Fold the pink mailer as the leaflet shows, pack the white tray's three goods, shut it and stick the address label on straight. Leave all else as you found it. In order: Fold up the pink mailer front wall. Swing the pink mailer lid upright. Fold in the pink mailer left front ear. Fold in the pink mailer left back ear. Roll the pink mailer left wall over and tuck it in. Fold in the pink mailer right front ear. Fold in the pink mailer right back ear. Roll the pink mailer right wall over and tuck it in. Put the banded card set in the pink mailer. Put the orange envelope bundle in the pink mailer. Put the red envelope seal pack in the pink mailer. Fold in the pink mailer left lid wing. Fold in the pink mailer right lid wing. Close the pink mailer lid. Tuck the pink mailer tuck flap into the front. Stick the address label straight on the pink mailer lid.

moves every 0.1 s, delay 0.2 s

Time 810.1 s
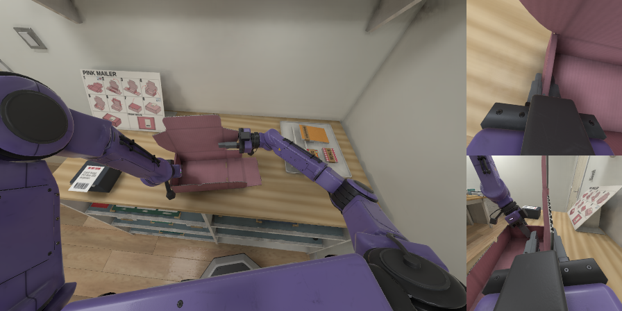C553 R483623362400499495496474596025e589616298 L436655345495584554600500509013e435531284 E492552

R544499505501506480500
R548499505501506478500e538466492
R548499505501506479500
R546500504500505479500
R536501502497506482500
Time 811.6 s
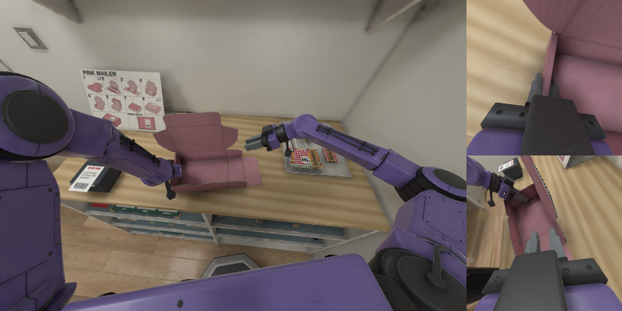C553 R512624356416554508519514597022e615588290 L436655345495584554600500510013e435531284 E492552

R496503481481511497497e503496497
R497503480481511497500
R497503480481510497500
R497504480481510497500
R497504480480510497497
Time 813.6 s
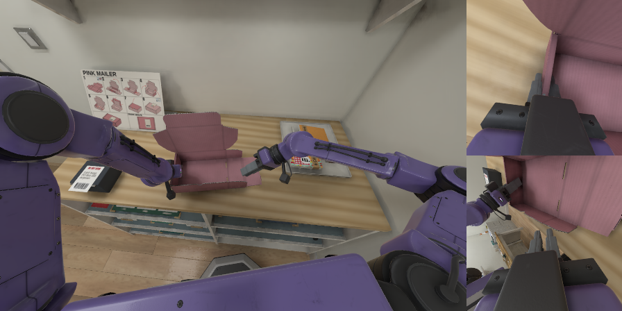C553 R508632327426567492562573530009e619581286 L436655345495584554600500509013e435531284 E492552

R498521474483509497500
R498528481486508498500
R497540491492505499500
R498547502e490519509
R503535523499500500500
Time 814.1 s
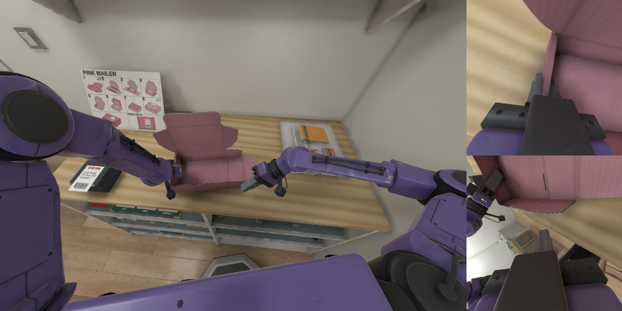C553 R507641316427567486567574501000e620583285 L436655345495584554600500510013e435531284 E492552

R508516542
R505501549
R495498543
R483498536
R474497531e474506524
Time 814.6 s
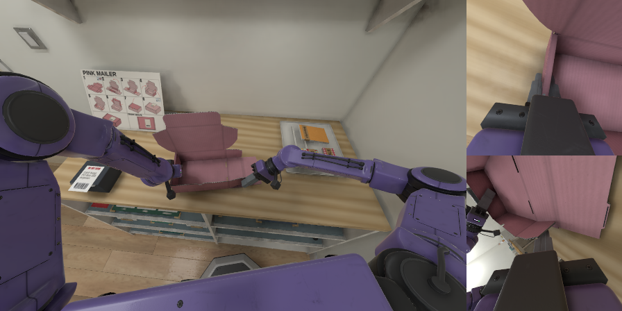C553 R509652329427566484567574499000e614588291 L436655345494584554599500511013e435531284 E492552

R466498523e471507524
R462499515e471505522
R463499506e475502518
R467499498e479501514
R470499489e484501510
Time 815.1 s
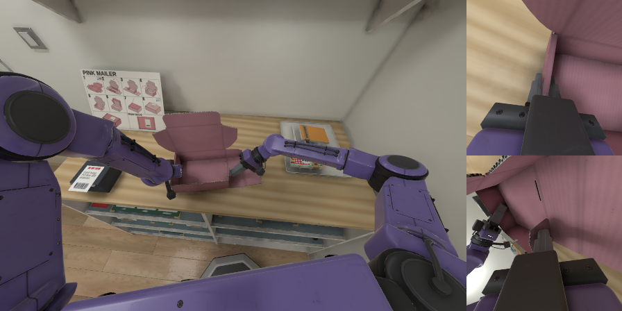C553 R495651340427566484567574499000e602590301 L436655345495584554599500510013e435531284 E492552

R471500483e487499508
R475501476e491498506
R479501472e494497504
R488501479
R497500491
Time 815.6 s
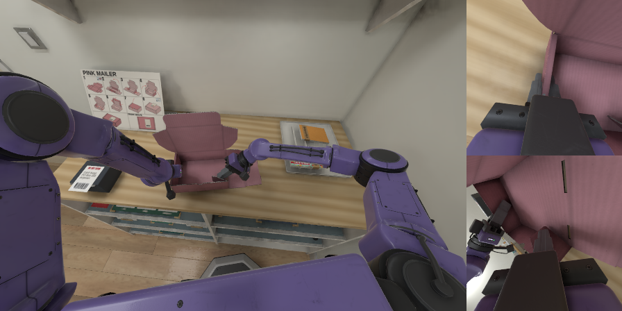C553 R481651332427567485567574499000e594590307 L436655345495584554600500509013e435531284 E492552

R516500511
R533499525500500500500
R545499534503500500500e522502486
R546498535506500501500e522502485
R544498535512500501500e522501484
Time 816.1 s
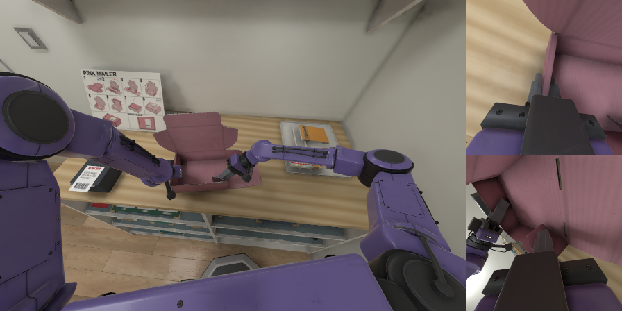C553 R487652336427567485567574500000e597590305 L436656345495584554600500509013e435532284 E492552

R542498535517500502500e521502483
R541498534520500502500
R539499532519500502500
R527499522513500501500
hold
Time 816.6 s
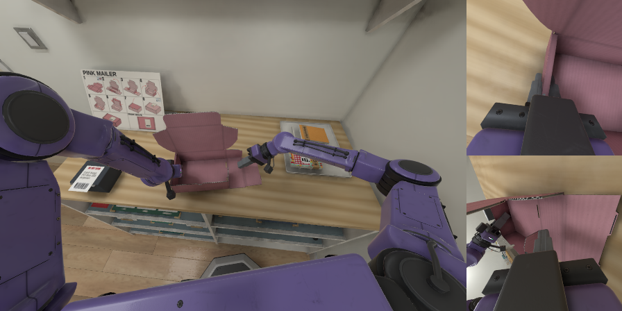C553 R507651352425566500565574516000e607591298 L436656345495584554600500510013e435531284 E492552

hold
hold
hold
R508499516506500500500
R514499534512500501500
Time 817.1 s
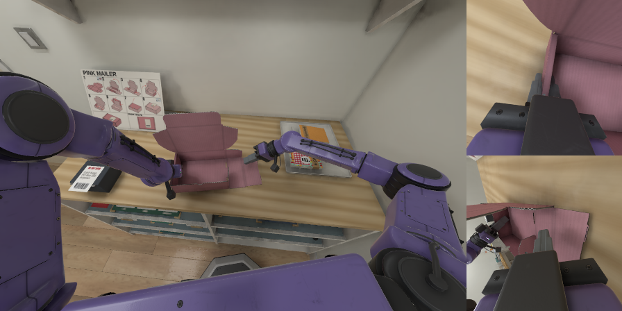C553 R512650356425565505565573522000e610591295 L436656345495584554600500510013e435531284 E492552

R512499551515500502500e489511507
R503500556514500502500e479514514
R492501553512500501500e471513520
R482502544510501501500e469511520
R467505524e470509518
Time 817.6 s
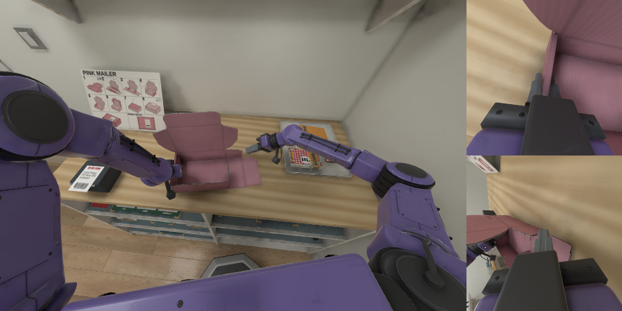C553 R515650374423562516563569535000e606594298 L436655345495584554600500510013e435531284 E492552

R458507502503501500500e477506513
R473505477e501499500
R496501459e525493486
R509498451e536488479
R503497451e529490481
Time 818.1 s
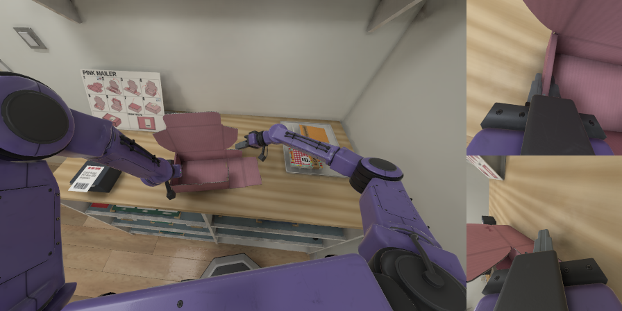C553 R503652377423560521563567539000e595597304 L436655345495584554600500510013e435531284 E492552

R490498456e517490489
R479498462
R470498469
R465498476
R464499486
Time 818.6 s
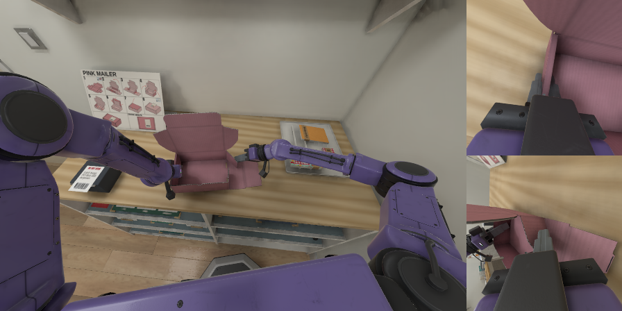C553 R500652358423560522563567539000e606592298 L436656345496584554600500508013e434532284 E492552

R465500495e477500517
R466500504e474503517
R467501511
R471500518
R477501520
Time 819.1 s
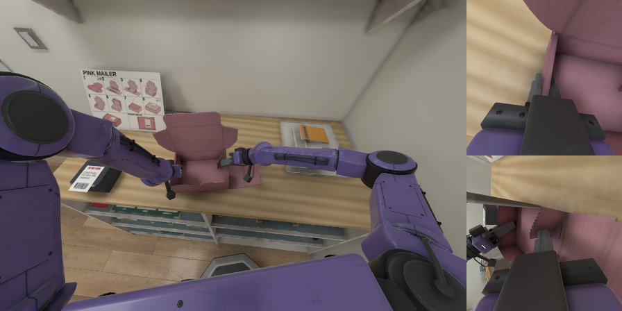C553 R483651355423560521563567539000e595590306 L436655345495584554600500510013e435531284 E492552

R486500515
R498500506
R520499492
R542499482500500500500
R557499479497500498500e547495473
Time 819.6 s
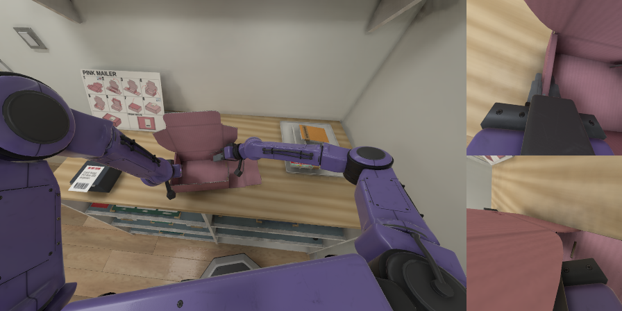C553 R477652360423560521563567539000e589591309 L436655345495584554600500510013e435531284 E492552

R561498482492501496500e545495470
R562498489487501493500
R564499493483501490500
R565498496481501489500
R565498496480502488500
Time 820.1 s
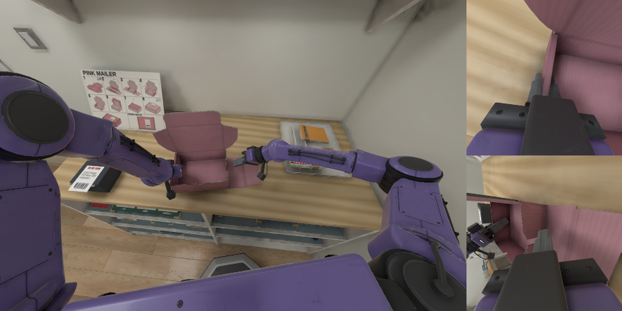C553 R502651353427567516568567531000e606588299 L436655345495584554600500510013e435531284 E492552

R565498497480502489500e515491485
R562498497481502489500
R543499498487501492500
R521499499
hold
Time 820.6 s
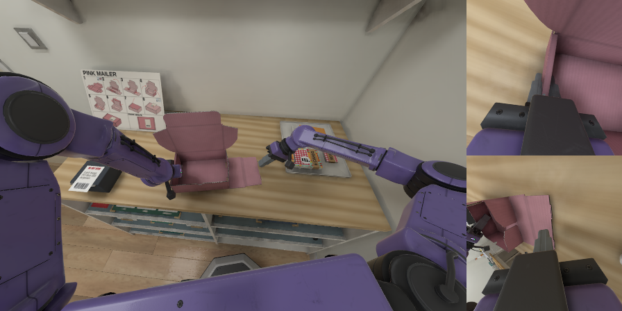C553 R531650351440580496579560510000e615583291 L436656345495584554600500510013e435532284 E492552

hold
hold
R499503499 L500500500501500497500
R499506499 L499500500501500493500
R498508499 L498500499501500489500
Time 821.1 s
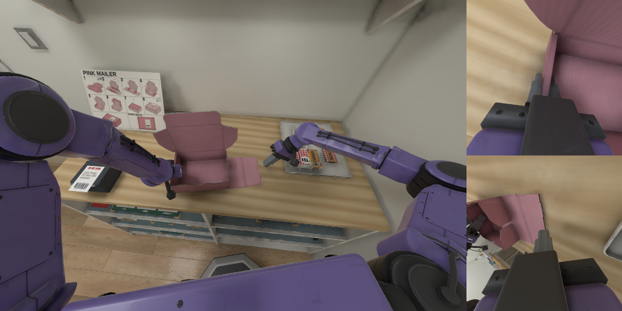C553 R534650351442581494581559509000e615582291 L436656345496584554600499510013e434532284 E492552

R497508500 L497500499501500489500
R497508500 L498499500501500492500
R496507500500500501500
R484505498499500508500
R471502497498500514500 L501500500
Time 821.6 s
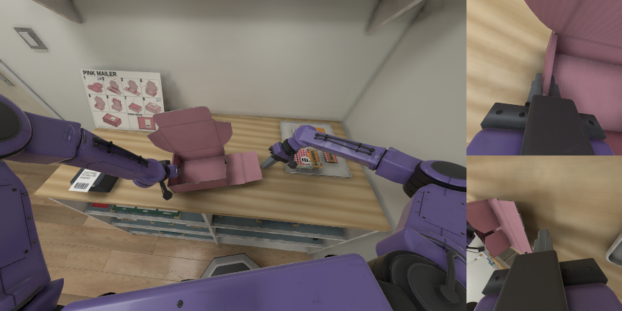C553 R533654351442581494581558509000e615583292 L435656345506583555599486509013e420533282 E492552

R473496497499500513500 L500500500500500502500
R485488499500500507500 L500500500500500504500
R495483499 L500500500500500505500
R496481499 L502500499500500506500
R490479498 L502500500500500506500
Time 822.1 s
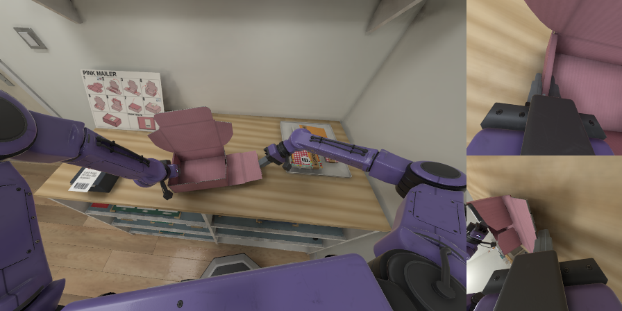C553 R525652350431572493572569508000e613586293 L435656345504583555599489510013e422533283 E492552

R483475499e498495503 L501500500500500507500
R474471497 L501500500499500506500
R467469496
R458468495 L501500500500500502500
R449472495
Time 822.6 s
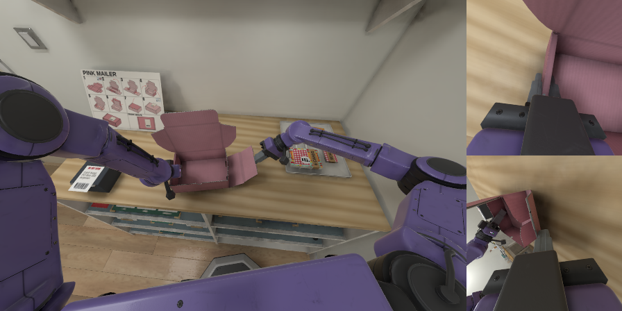C553 R518641349431572493572569508000e612583294 L435655345495584554599499510013e433531284 E492552

R442479494e471494525
R442490494500500499510
R450501498500500496500
R461509503501500493521
R477512505502500489500
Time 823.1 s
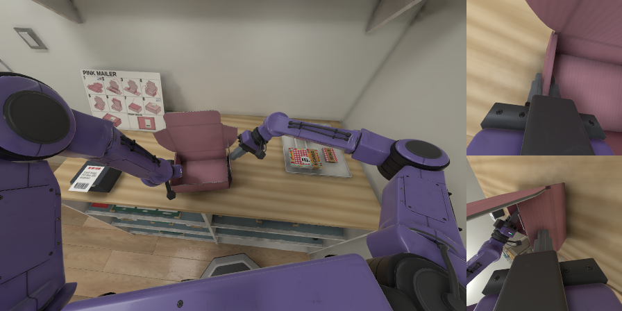C553 R494632347432573492572569508009e602578303 L436655345495584554600500510013e435531284 E492552

R490512503502500486512 L501500500500501501500
R499510501502500484500
R503510500502500483526e479485508
R506512501502500482500e479487507
R508513501502500482503
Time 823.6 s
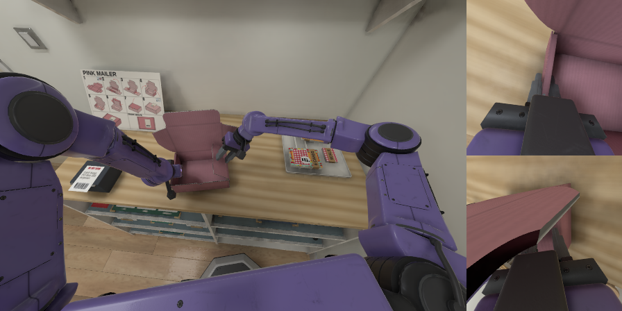C553 R486637348447585494584553509047e588573311 L435656345494584554599500511013e436531284 E492552

R505514501502500484500
R499514501502500486494
R496514500502500486500
R498514500502500485500
R501510500501500489500
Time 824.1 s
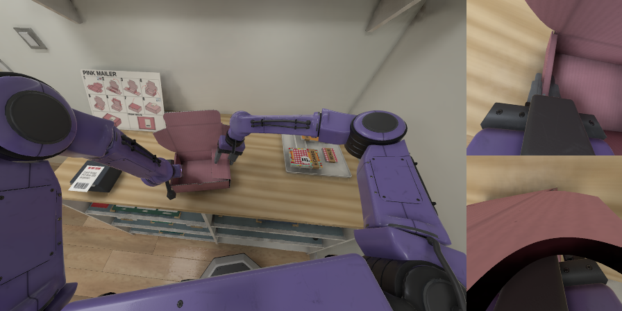C553 R487642348469595496595531511056e578567314 L436655345495584554599500510013e435531284 E492552

hold
hold
hold
hold
hold
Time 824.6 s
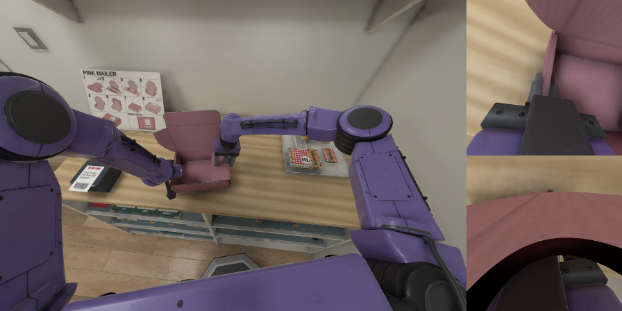C553 R488645348481598498598519511056e570565315 L436655345495584554599500510013e435531284 E492552

hold
R503504501501500498490
R505508501501500496483
R506512501501500494500e493505502
R505516500500500494500
R504519500500500495500
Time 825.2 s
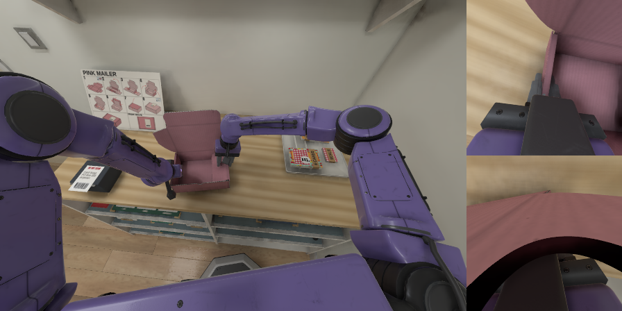C553 R488646348483599498598517511039e570565315 L436655345495584554599500510013e435531284 E492552

R503522500500500496500
R501523500501500495500
R501522500501500493500
R501516500501500492500
R502509500501500493486
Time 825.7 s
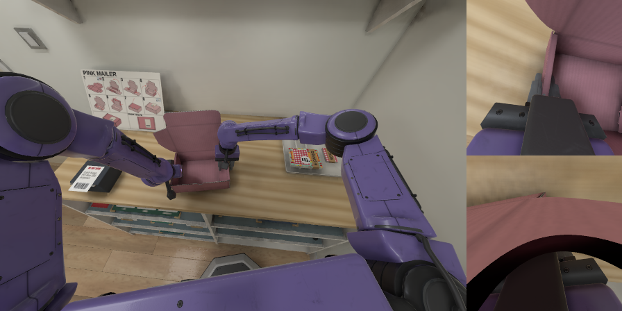C553 R490655348491600499599509511039e566568316 L436655345495584554599500510013e435531284 E492552

R505503501501500495500
R508499501501500496467
R508498501
R503498500
R500496500 L499500500
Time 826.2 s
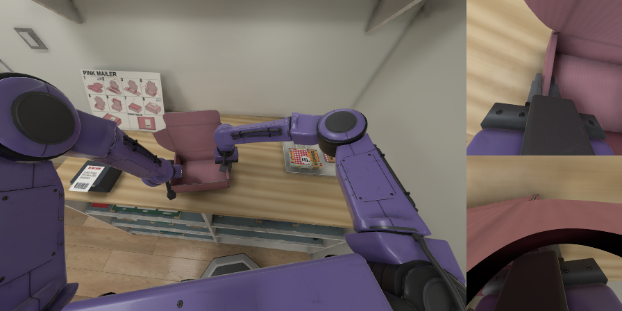C553 R492657349499600500599501511013e561568317 L436655345494584554599501510013e436531284 E492552

R500495500
R500496500
R500497500500500501510
R500499500500500501504
R500499500501500501500e505502500
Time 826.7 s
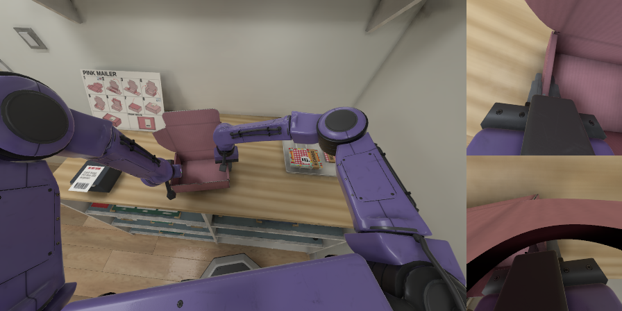C553 R492656349501600500599499511013e561567316 L436655345495584554599499510013e435531284 E492552

R500499500507500502500e508496499
R500499500514499502500
R500499499519499503500
R500500499520500502500e505485497
R500500499521500503500
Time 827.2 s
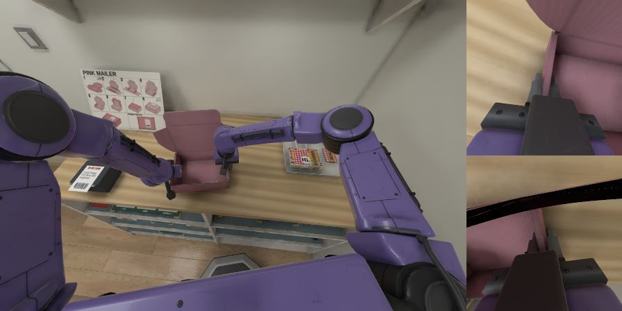C553 R492656349500599511599499511017e562565316 L436655345495584554600500510013e435531284 E492552

R500499499521500502500
R500498499521500502500
R500498499519500502500
R500499499513500502500
hold
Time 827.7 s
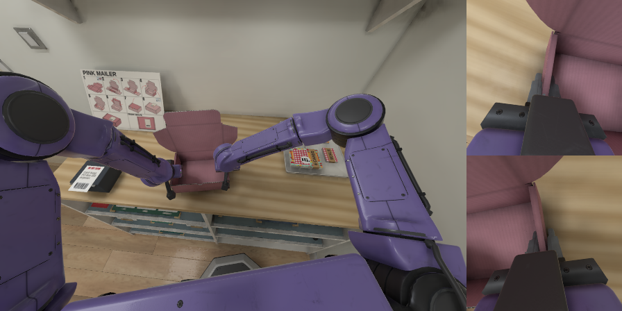C553 R492656348496590542599499510017e562558315 L436655345495584554600500510013e435531284 E492552

R500500500
hold
R500500500500500500483
hold
hold
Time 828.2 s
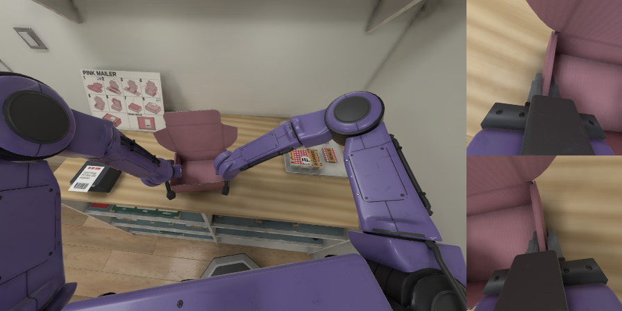C553 R492655348495587550599500511014e561556314 L436655345495584554600500510013e435531284 E492552

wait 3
R500500500500499500509
hold
R500501500501500500500
R500503499503500500500
R500505499506500500500
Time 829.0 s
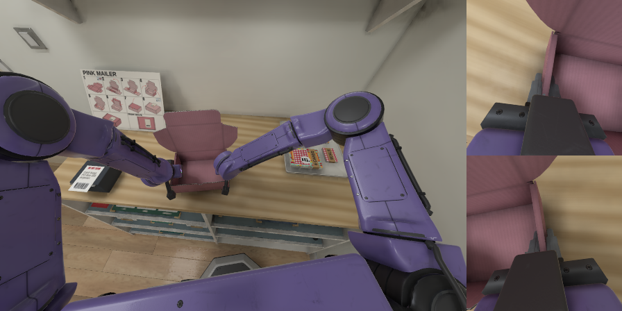C553 R492656348495587550599500511014e561556314 L436655345495584554600500510013e435531284 E492552

R500508499507499500507
R500508498506499500500
hold
R501508498504500501510
R501509500507500501500
